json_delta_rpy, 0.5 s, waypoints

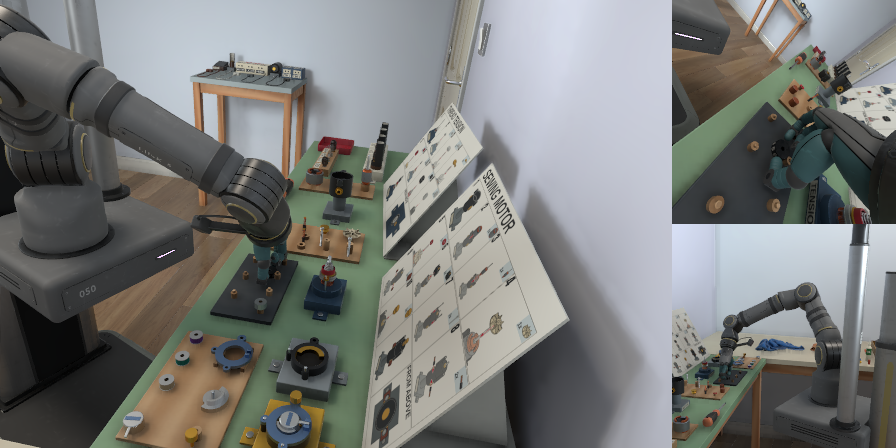R 433 112 7, 0 0 -100, -35 94 0, 18, tips 14 18 91, 14 60 92, 6 37 62. Base. Camera 813 -361 411, -44 78 -45, 84 53 9

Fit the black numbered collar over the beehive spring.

{"arm": {"position": {"x": 0.0, "y": 0.3, "z": 0.0}, "grip": 0.13, "thumb": {"thumb_x": 1.0, "thumb_y": 5.0, "thumb_z": 0.0}, "index": {"index_x": 0.9, "index_y": -7.3, "index_z": 0.0}, "middle": {"middle_x": 0.0, "middle_y": 0.0, "middle_z": 0.1}}, "base": {"forward": -0.1, "left": 0.0, "turn_left": 0.0}}
